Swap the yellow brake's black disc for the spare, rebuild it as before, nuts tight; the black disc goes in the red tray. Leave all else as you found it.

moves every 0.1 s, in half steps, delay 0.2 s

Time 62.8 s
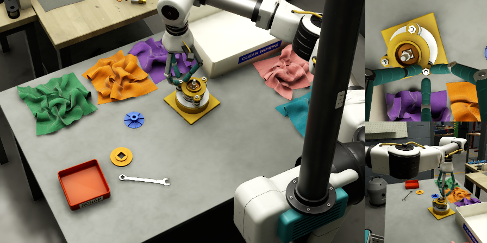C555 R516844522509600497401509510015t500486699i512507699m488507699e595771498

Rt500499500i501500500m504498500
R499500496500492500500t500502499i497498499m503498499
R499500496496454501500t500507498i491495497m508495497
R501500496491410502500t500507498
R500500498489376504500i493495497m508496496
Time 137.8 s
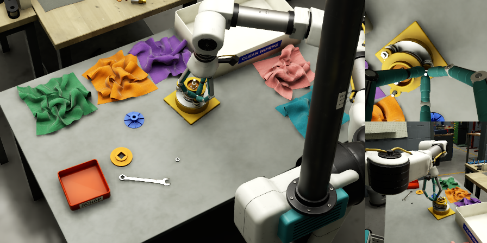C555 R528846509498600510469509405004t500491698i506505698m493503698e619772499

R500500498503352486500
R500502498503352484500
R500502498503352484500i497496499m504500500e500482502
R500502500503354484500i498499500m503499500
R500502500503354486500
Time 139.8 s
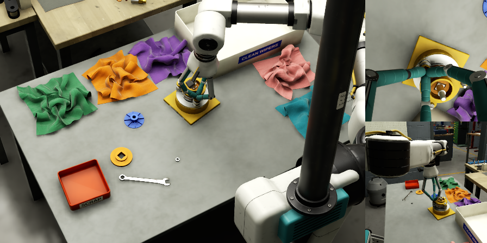C555 R528845509498599510436491576001t500492698i505504698m493503698e618761500

hold
R500502500501478496500t500501500i500499500m503500499
R500498500t500497501i504502502m498502501
R500492498t500494501i507503502m495504501
R500486498m494504501
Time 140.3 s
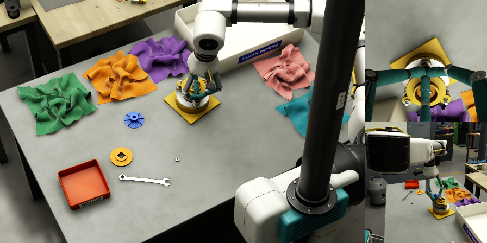C555 R528845509497599510405494531002t500492698i505504697m493503698e618759500

R500486498i505502501m496503501
hold
Ri501500500
hold
Ri499500500
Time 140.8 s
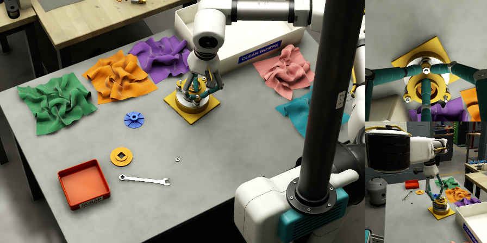C555 R528844509498599510405495531016t500486699i513507699m487507700e618758500

Rm501500500
R498498498500524502500
R498498498499568506500
R499498496498608510500
R501498496497630514500
R500498498497640514500
R500498498497642514500
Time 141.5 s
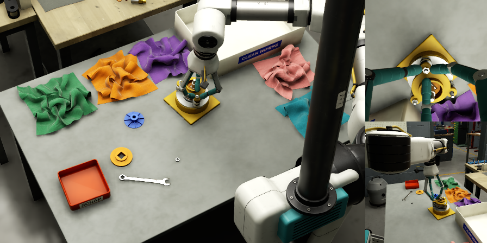C555 R528844509498600510418493557015t500486699i512507699m488507700e617758500

R498498498497644514500e502508498
R498498498499644514500
R500498498499644514500
R500498498497644514500
R500498498497644514500
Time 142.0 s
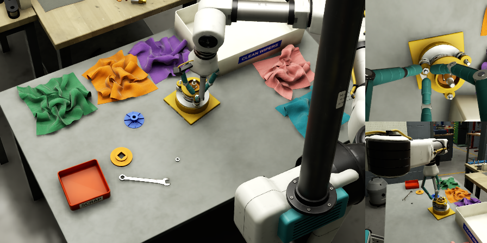C555 R528844509498600509506491599015t500486699i512507699m488507700e618760500

R498496498497644514500
R498498498497644514500e500510500
R498498498497644514500
R500498498499644514500
R500498498499644512500
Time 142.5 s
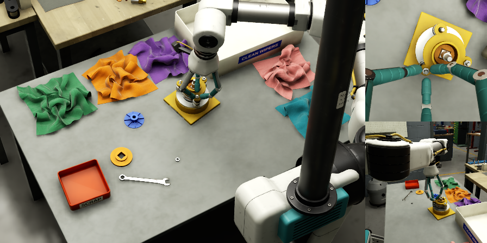C555 R528844509498600509589498546015t500486699i512507699m488507700e618763500

R500498498497644512500
R498498498497644514500
R498498498497644514500
R498498498497644514500e502512498
R498496498497644514500
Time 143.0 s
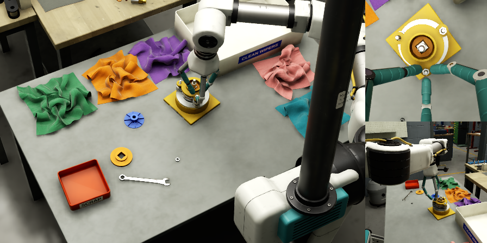C555 R528844509498600509585507448015t500486699i512507699m488507700e618766500

R498498498497644514500
R500498498497644514500
R500498498497644512500
R501498496497644512500
R499498496497644512500
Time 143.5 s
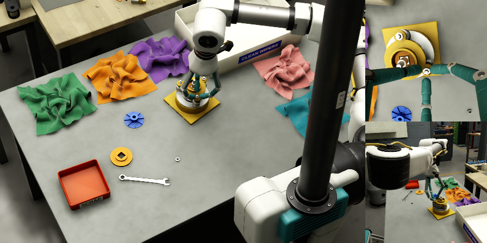C555 R528844509497600509498509400015t500486699i512507699m488507700e619768499

R498498498499644514500e500514498
R498496498499644514500
R498498498499620512500
R500498498498576508500
hold
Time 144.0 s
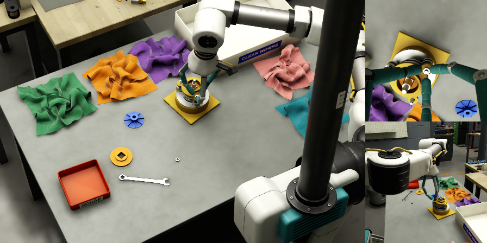C555 R528844509498600510413503450015t500486699i512507699m488507700e619772499

hold
hold
hold
R498506498500504500500
R499514496500508500500t500502500i498499500m502498500
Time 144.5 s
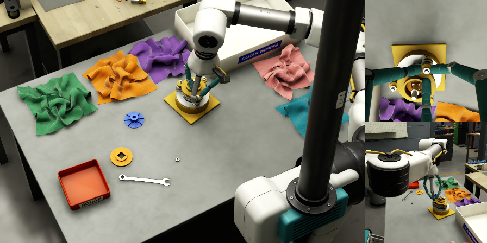C555 R528844509498600510402499481015t500486699i512507699m488507700e619773499

R499516496t500504500i496498500m504497500
Rt500504500i496498500m504497500
Rt500504500i496497500m500499500
R498502498500492498500t500501499i498499499m502499499
R498502498501454494500t500505498i493496497m508495497
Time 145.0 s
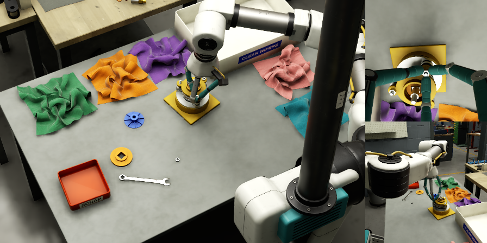C555 R528846509498600510401499485008t500489699i509505700m491505700e619774498

R498502498502410490500t500506497i492495496m510495496
R500500498503376488500t500506498m509495497
R500500498503360486500m509497497
R500500498503356486500i493493497e502480502
R500502498503354486500m509499498
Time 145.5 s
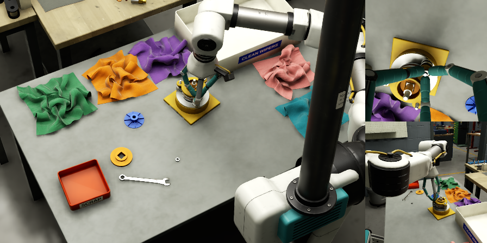C555 R528846509498600510414503448006t500491698i508506699m491503699e618773499

R500502498501354486500
R500502498501354486500
R498502500503354484500
R498502498503352486500
R498502498503352486500
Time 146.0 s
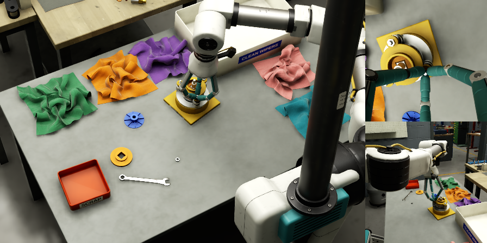C555 R528846509498600509500509400004t500491698i507504699m493503698e619769499

R500504498503352486500e500484502
R500504498503354486500m507501498
R500504500503354486500i493496498m506497498
R500504500503354486500
R500504500503352486500
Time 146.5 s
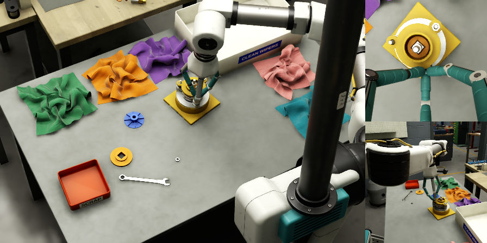C555 R528845509498600509586507450001t500492698i507504698m495502698e618766500

R498506498503352486500
R498506498503352486500
R498506498503354486500e498488502
R498506498503354486500
R498506498503354486500
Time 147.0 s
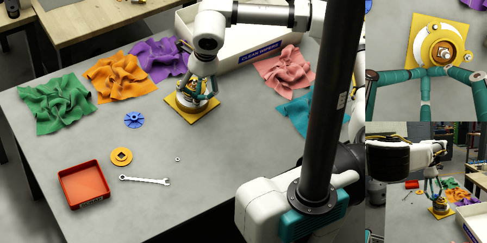C555 R528845509498600509587497549000t500494697i506504699m494502698e618763500

R498506498503352486500
R498506498503352484500
R498506498503352484500
R498506498503354484500
R498506498501354486500
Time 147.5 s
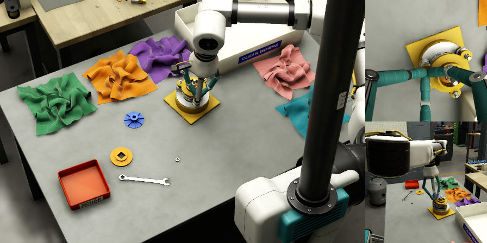C555 R528845509498599510502490600000t500495697i505505699m494502698e618761500

R500506498501354486500e500492500
R500506498501360486500
R500506498502398490500
hold
R500504498t500500501i498497499m505500499
